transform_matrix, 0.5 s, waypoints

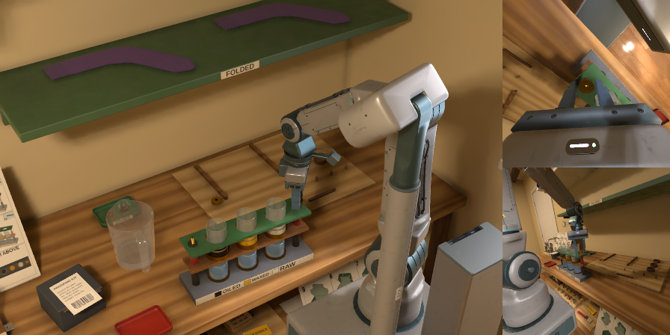R 370 51 178, 0 0 -100, -73 68 0, 36. Base. Camera -764 872 1328, 68 -41 -60, -53 -85 -1
matrix: -0.685 -0.729 -0.004 0.370 -0.729 0.685 -0.004 0.051 0.005 0.000 -1.000 0.178; gripper: 0.036
base: 0.000 0.000 0.000

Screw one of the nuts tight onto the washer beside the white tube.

matrix: 0.107 -0.994 0.000 0.370 -0.994 -0.107 -0.004 0.052 0.004 0.000 -1.000 0.178
